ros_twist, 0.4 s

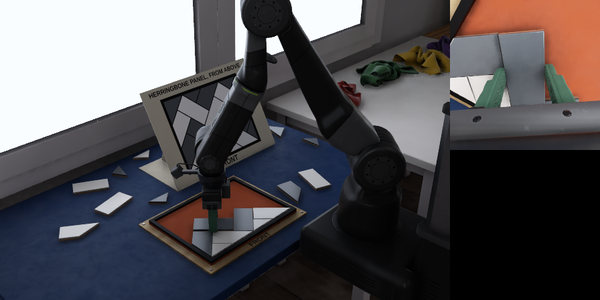R 372 223 35, 0 0 -100, 71 -70 0, 50. Base. Camera -539 1053 903, 63 -61 -47, -70 -72 -1

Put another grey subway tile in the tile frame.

twist: {linear: {x: -0.001, y: 0.000, z: 0.001}, angular: {x: 0.00, y: 0.00, z: -0.01}}
gripper: {position: 0.065}
cmd_vel: {linear: {x: 0.000, y: 0.000}, angular: {z: 0.000}}
